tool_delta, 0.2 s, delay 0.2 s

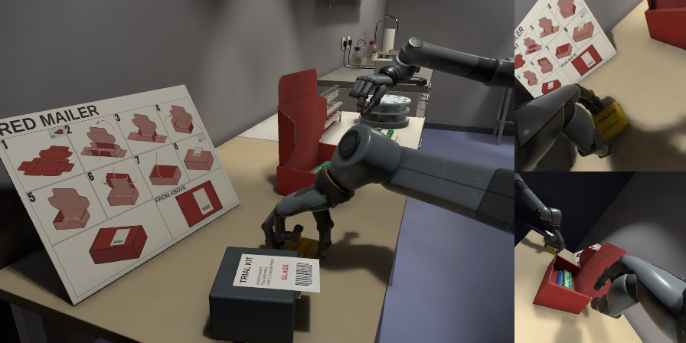R 297 246 1123, -46 83 -33, -68 -56 -48, 4, tips 17 32 123, 25 61 125, 6 44 75, -13 40 67. L 74 382 617, 0 100 -1, 90 -1 -43, 65, tips 17 -7 124, 27 -88 125, 6 -88 124, -13 -41 67. Base. Camera 404, 0 36 93, 100 1 0

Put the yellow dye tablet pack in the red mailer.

R500500500500500500501t500500500i500500500m500500500r500500500 L500499508500500500499t500500500i500501500m500502500r500500501 B500500500
